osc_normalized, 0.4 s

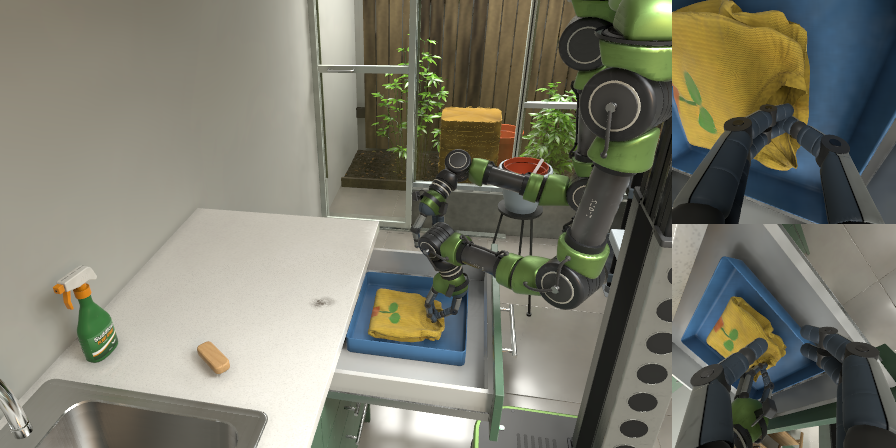R 432 -184 154, 16 20 -97, -59 -76 -26, 36, tips 0 -27 145, 12 26 146, -12 26 147. L 379 -2 37, 27 0 -96, -96 0 -27, 0, tips 0 1 144, 12 2 145, -12 -3 147. Base. Camera 331 1169 994, 22 -84 -50, -97 -23 -5

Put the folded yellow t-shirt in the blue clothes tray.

[0.000, 0.000, 0.000, 0.000, 0.000, 0.000, 0.43, 0.000, 0.000, 0.000, 0.000, 0.000, 0.000, 0.000, 0.000, 0.000, -0.038, -0.002, 0.070, -0.001, -0.006, 0.000, 1.00, 0.000, 0.000, 0.000, 0.000, -0.007, 0.002, 0.000, 0.000, 0.000, 0.000, 0.000, 0.000]
